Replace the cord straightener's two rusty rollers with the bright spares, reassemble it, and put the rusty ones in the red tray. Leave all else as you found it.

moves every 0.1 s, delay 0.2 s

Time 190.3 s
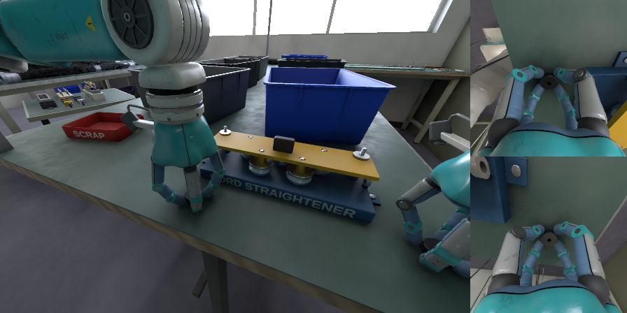C532 R558550277500600500555500416025t500482624i520500623m500520624r481500624e622479247 L483549299500600499464501593025t500520624i519500623m500481624r480500623e414495319 E522532

R500498500t500522487i472500482m500470481r529500480 L500498499t500480488i472500482m500528481r528500482
R499491500t500527482i464500472m500463472r536500471 L500492499500498500500t500474481i464500471m500537470r536500471
R499481500500499500500i465500474m500464473r535500473 L501482500500496500500i465500473m500536472r535500473
R498472503500498500500 L502471504500494500500t500475483m500535473r534500474
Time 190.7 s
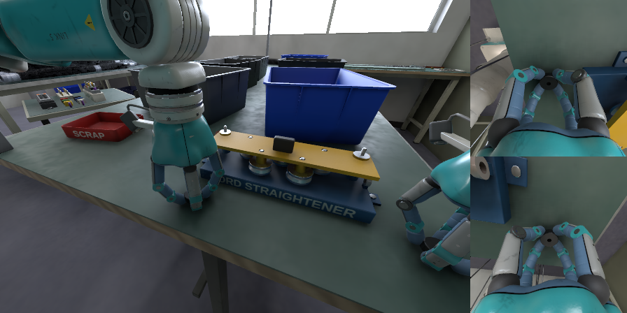C532 R558549277500600500555500416021t500484622i518500622m500518623r483500622e622479247 L483549299500600499463501593021t500517623i517500622m500483623r483500622e413495319 E522532

R497466509500497500500t500525484i466500475r534500474 L504465509500493500500
R494464518 L508465519500492500500i466500474
R491466527500498500500 L512468528500492500500
R488474535500497500500 L515475535500492500500
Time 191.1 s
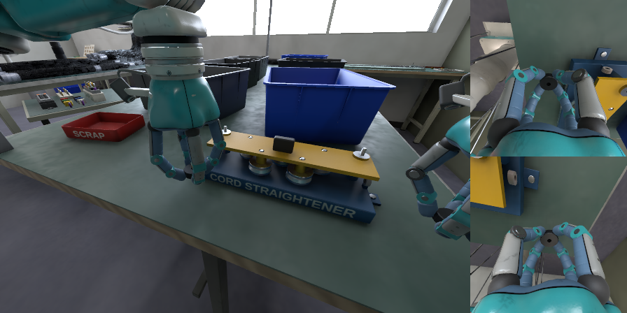C532 R557537280499600500557500418021t500484622i518500622m500518622r484500622e622473248 L485537302500600499455501589020t500517622i517500622m500483622r483500622e415490321 E522532

R488481540 L517482538500492500500
R488489538500498500500 L516490537500492500500
R489494533500497500500 L514494533501492500500
R491497525501497500500 L510497525501492500500
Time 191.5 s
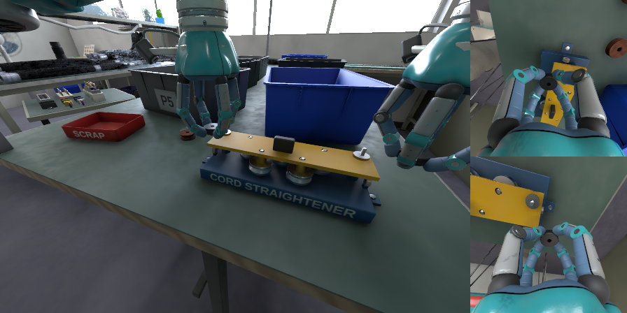C532 R553528296499600499560500420021t500484622i518500622m500518622r484500622e614467255 L492528317500600499444501583020t500517622i517500622m500483622r483500622e419483323 E522532

R494498518501498500500 L508498517501492500500
R497499509 L504499508
L501499502
L499499499500500499500
